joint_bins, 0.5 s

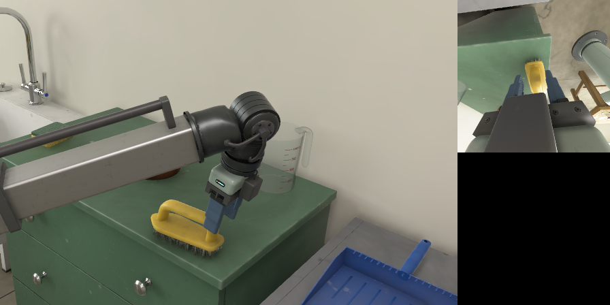R joints -11 105 235 258 13 -112 55, 956 216 91, -18 18 -97, -65 -76 -3, 47. Camera 847 -559 591, 13 89 -43, 99 -12 6

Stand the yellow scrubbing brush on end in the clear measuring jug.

127 122 126 126 128 127 127 128
